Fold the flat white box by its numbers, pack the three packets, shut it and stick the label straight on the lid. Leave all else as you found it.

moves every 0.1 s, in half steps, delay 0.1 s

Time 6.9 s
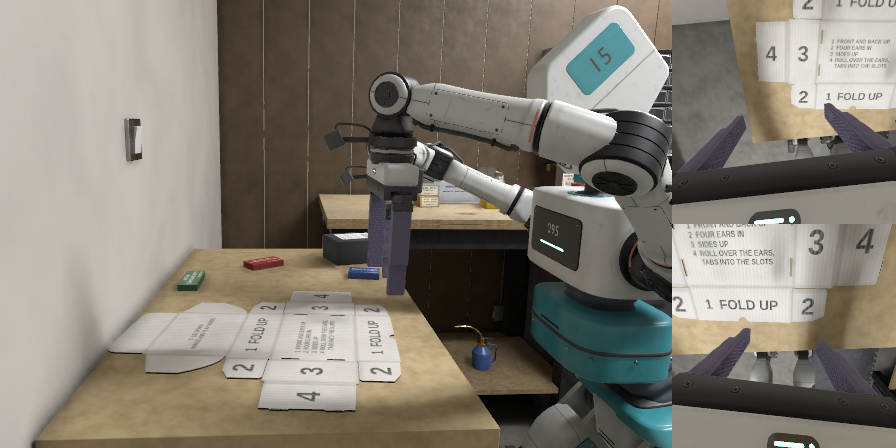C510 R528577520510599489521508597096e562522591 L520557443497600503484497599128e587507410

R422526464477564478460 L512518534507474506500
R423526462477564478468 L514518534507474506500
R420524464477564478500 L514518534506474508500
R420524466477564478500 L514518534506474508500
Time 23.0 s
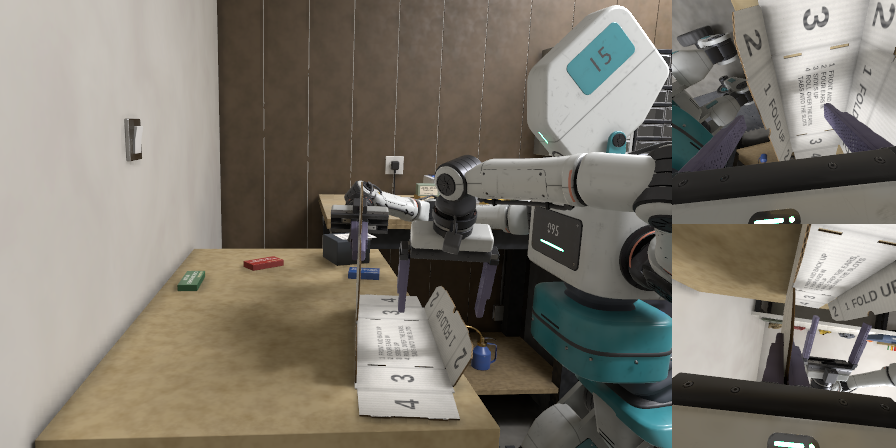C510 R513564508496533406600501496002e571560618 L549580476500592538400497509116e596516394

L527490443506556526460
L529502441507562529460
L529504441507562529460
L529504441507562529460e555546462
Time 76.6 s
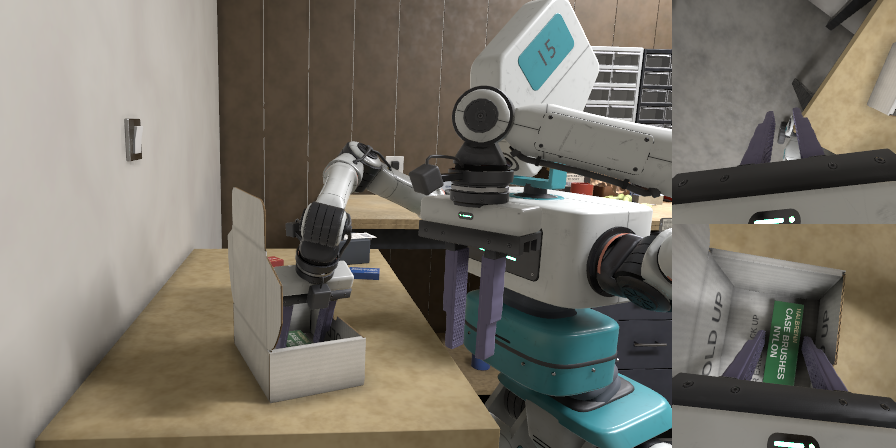C510 R485599474484591538592500540061e510521521 L541565395500600500431500573030e610516373

R500488500
R500468500
R502442500e515468506
R508416502
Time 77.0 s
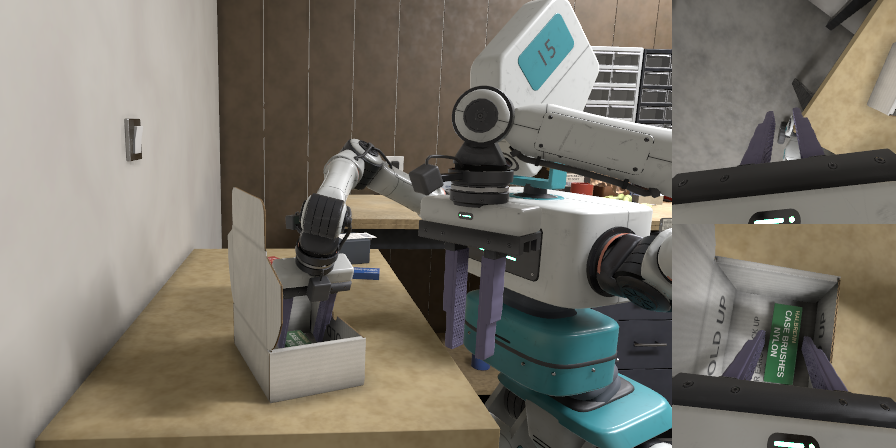C510 R485595474484591537592500540061e511519521 L541565395500600500431500573030e610516373

R512406511500500500540
R509414521500500500540
R497438545498498500540
R485472577499496498540
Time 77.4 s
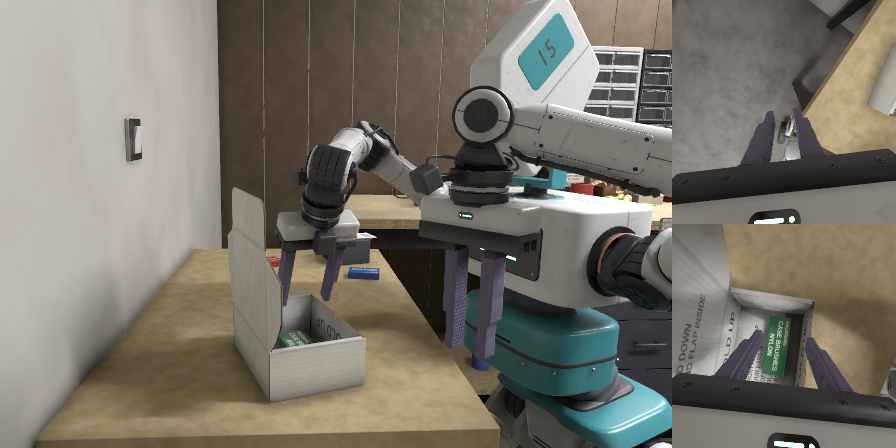C510 R487576478483592537591500541082e515510525 L541565395500600500432500573030e610516373

R473496600497496497535
R468508612497494497500e486492614
R469508616497494497500e494498616
R469508616497494497500e498508615
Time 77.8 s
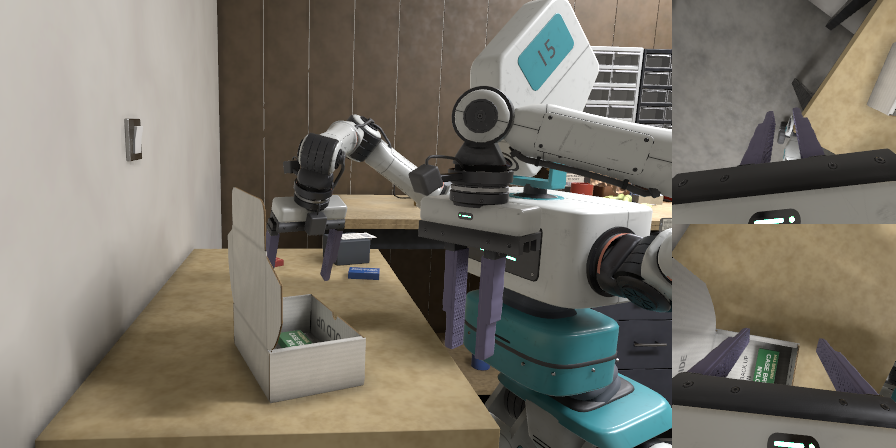C510 R481575500483593533590500544119e512506547 L541565395500600500432500573030e610517373

R467508615497494497500e503516612
R468508614499494498500
R470508614499496498500
R470508614497494497500
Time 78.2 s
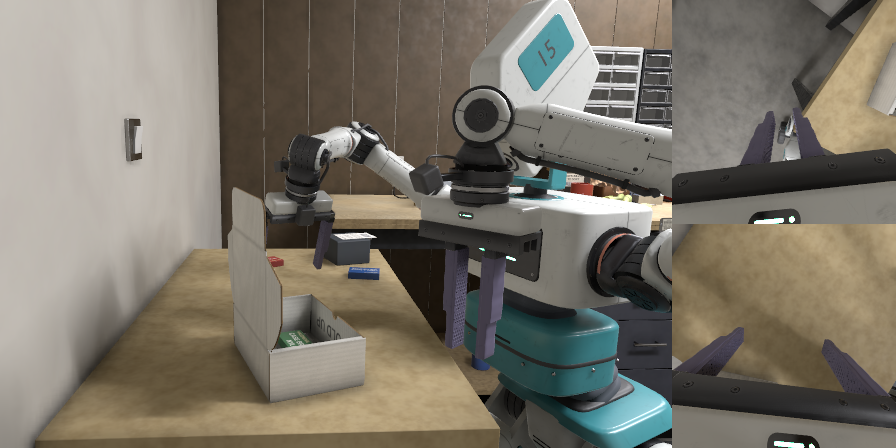C510 R475577525484594530587500549127e513510572 L541565395500600500432500573030e610517373

R467508615497494497500
R467508615499494498500e531538584
R467508615499494498500e533538574
R468506614499494498500e533544568
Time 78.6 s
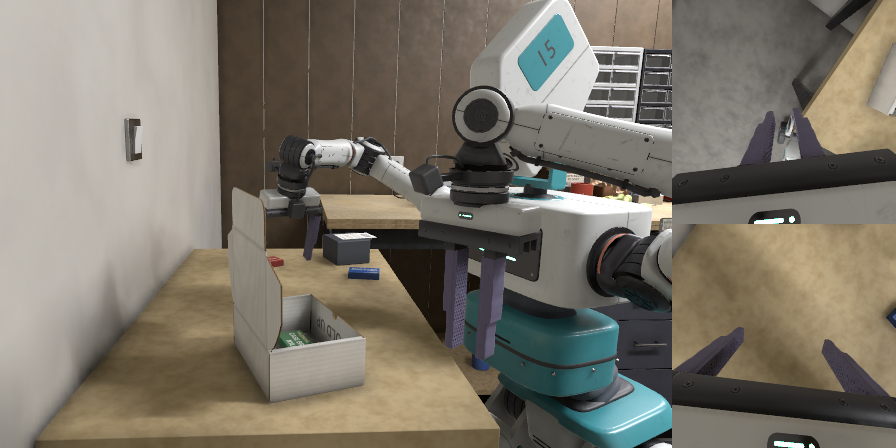C510 R468579551484595526585500553127e519519594 L541565395500600500432500573030e610517373

R469508616499496498500e532548562
R467508615499496498500e532546553
R468506614499494498500e532544545
R468506614499494498500e526544535
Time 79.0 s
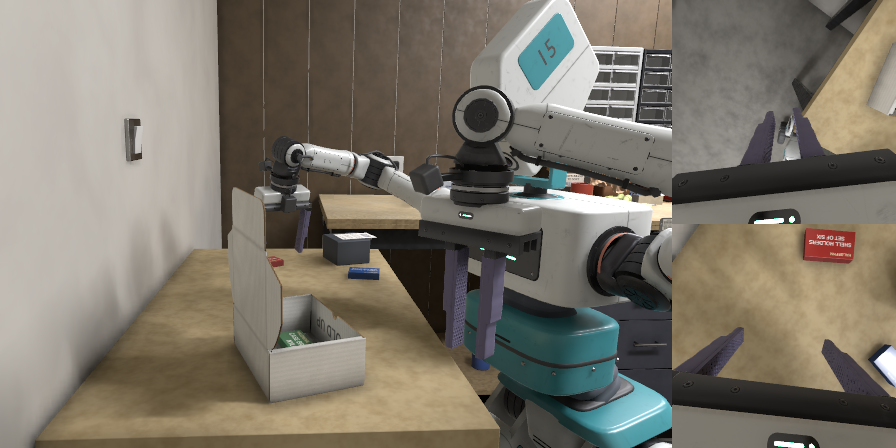C510 R461580576485596522583500556127e526529608 L541565395500600500431500573030e610516373

R467506615496494499500e518544527
R467508615498494500500
R467508615499494498500
R465506615499494498500
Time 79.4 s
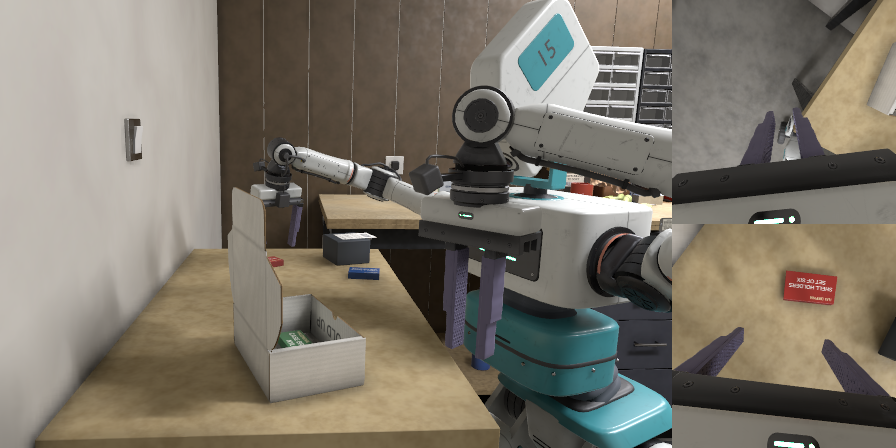C510 R455582601486597518579500561127e531538615 L541565395500600500432500573030e610517373

R469504601498496500500
R477502577500496500500
R485500546
R491498518
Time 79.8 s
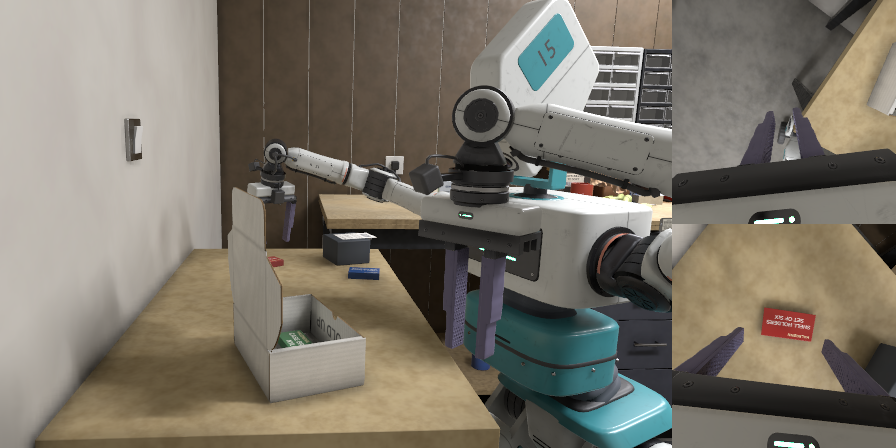C510 R450584621487598515577500564127e531539614 L541565395500600500431500573030e610517373

hold
hold
hold
hold
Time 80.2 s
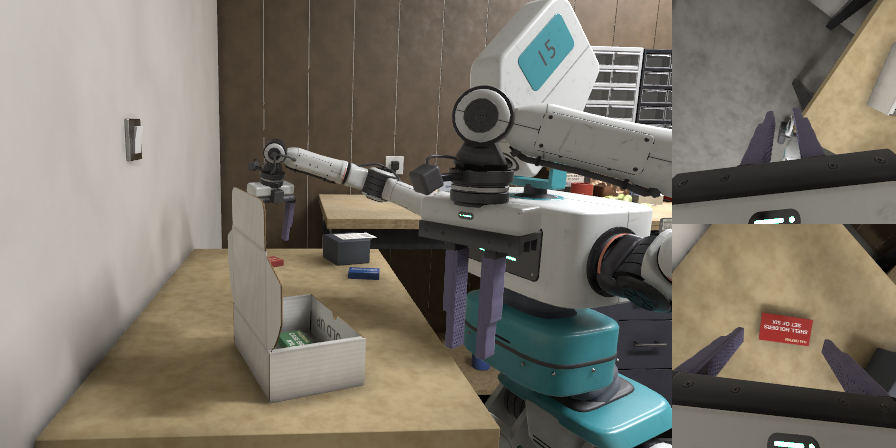C510 R449584623487598516577500563127e530539614 L541565395500600500431500573030e610517373

R499520504
R498542508
R497562514
R492568515498500500497
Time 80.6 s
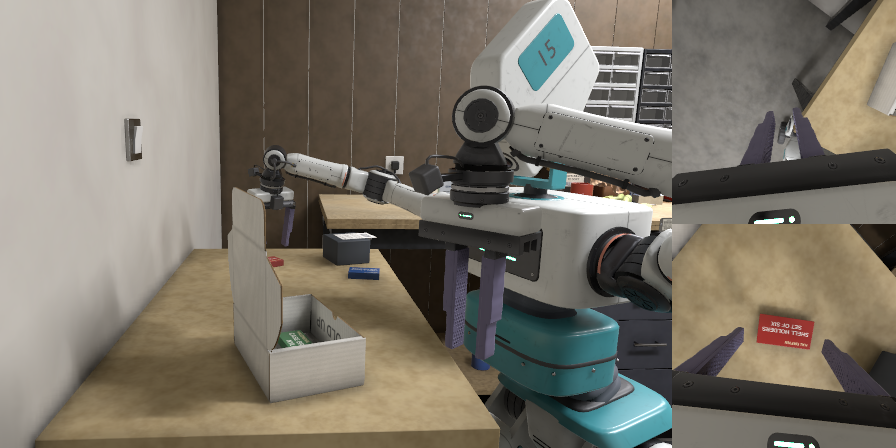C510 R449590624487598517577500563127e531541615 L541565395500600500432500573030e610517373

R493558511
R496538507
R498518501500500502497
hold
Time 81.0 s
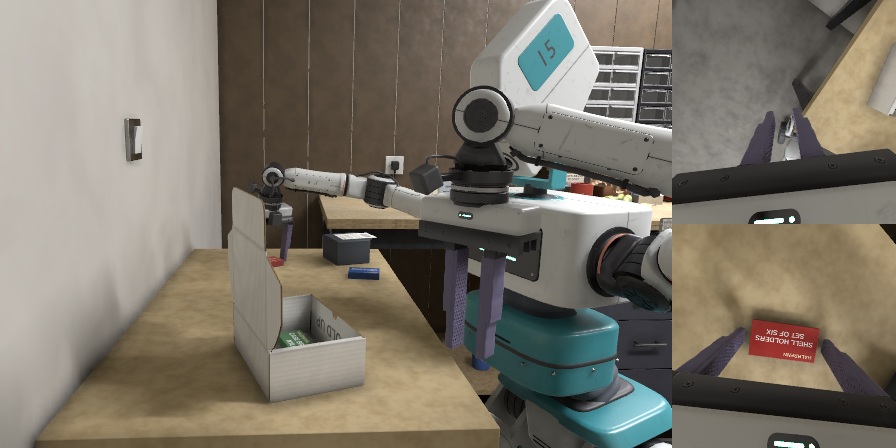C510 R448601626487598516577500563121e531544615 L541565395500600500432500573030e610517373

R500500500500500500497
hold
R500500500500500500497
hold
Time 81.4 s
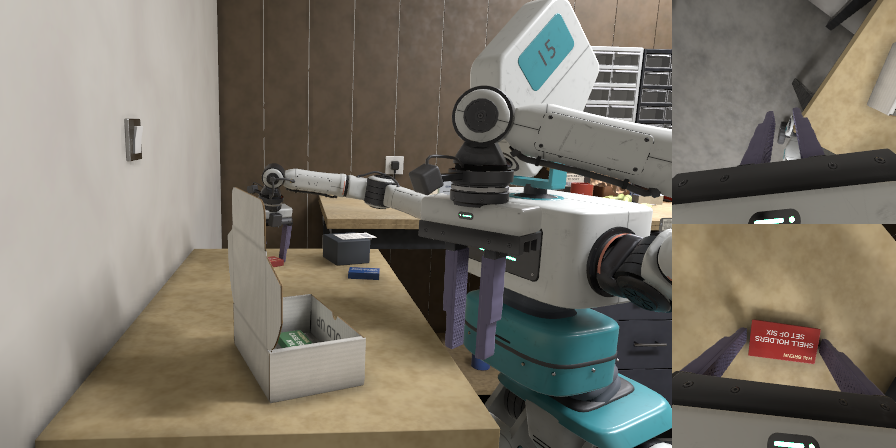C510 R448601626487598516577500563115e531544616 L541565395500600500431500573030e610517373

R500500500502500500497
hold
R500500500500500500497
hold
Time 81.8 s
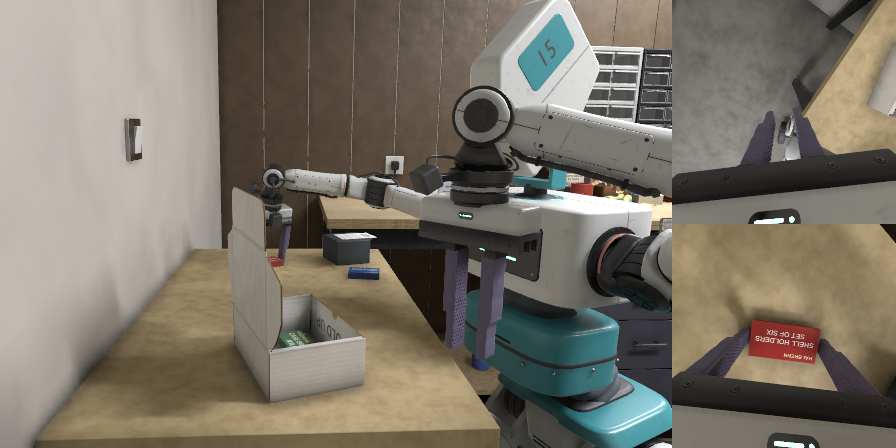C510 R448601626487598516577500563109e531544616 L541565395500600500431500573030e610517373

R500500500500500500497
hold
R500500500500500500497
hold
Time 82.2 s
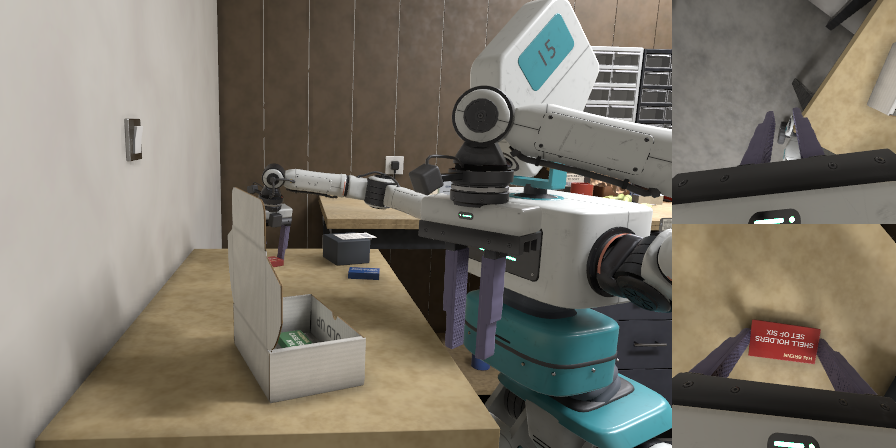C510 R448601626487598516577500563105e531544616 L541565395500600500431500573030e610517373

R500500500500500500497
hold
R500500500500500500497
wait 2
R503478497
R506452491
R511422482
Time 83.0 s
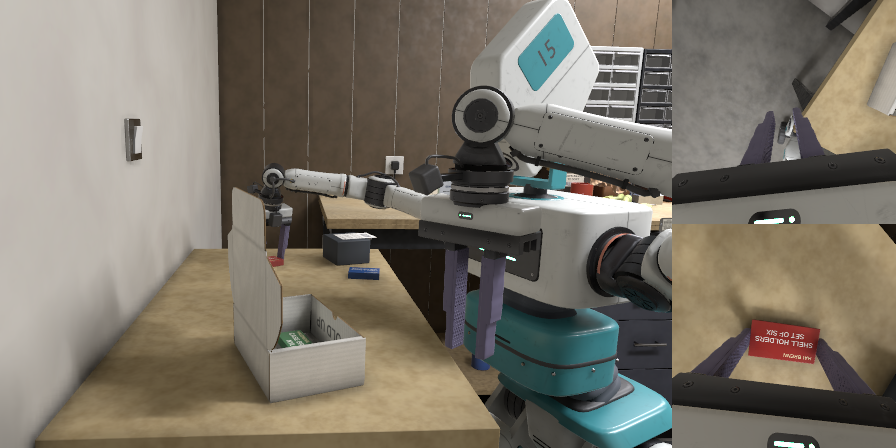C510 R448599626487598516577500563104e531544616 L541565395500600500432500573030e610517373

R516408469500496500500
R520422435500488500500
R524448405500480500500
R524474386500474498500
